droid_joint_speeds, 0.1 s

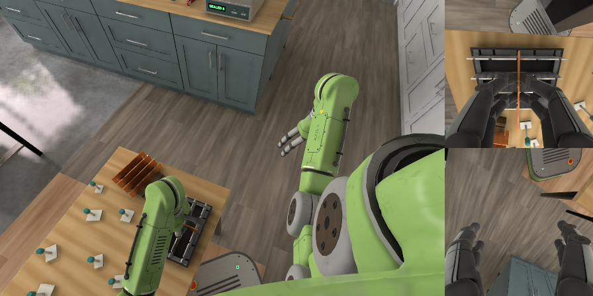R joints 36 -27 82 60 115 154 0, 384 -414 973, 0 0 -100, 19 98 0, 126, tips 18 -74 147, 18 74 147, -18 74 147, -18 -74 147. L joints -33 -22 24 110 119 149 112, 305 52 851, -2 2 -100, -76 65 3, 0, tips 19 5 146, 18 -7 146, -18 -6 146, -18 6 145. Torso joints 760. Base. Camera 97 -24 1593, 51 -17 -84, -32 -95 0

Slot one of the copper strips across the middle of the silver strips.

[-0.01, 0.01, 0.00, 0.00, 0.00, 0.00, 0.00, 0.00, 0.000, 0.000, 0.000, 0.000, 0.000, 0.000, 0.000, 0.000, 0.000, 0.000, 0.000, 0.000, 0.01, 0.09, -0.22, 0.00, 0.23, -0.29, 0.23, 1.00, 0.000, 0.000, 0.000, 0.000, 0.000, 0.000, 0.000, 0.000, 0.000, 0.000, 0.000, 0.000, 0.000, 0.000, 0.000, 0.00]
